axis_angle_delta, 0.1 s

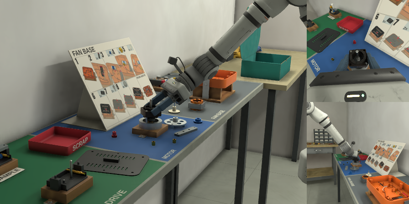R 560 444 79, 39 72 -58, 88 -47 0, 54. Camera -414 1533 498, 64 -72 -26, -74 -67 2

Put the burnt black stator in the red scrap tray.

position: 0.0 0.0 2.0; rotation: 0.90 -0.36 -0.25 0.2; gripper: 4.4
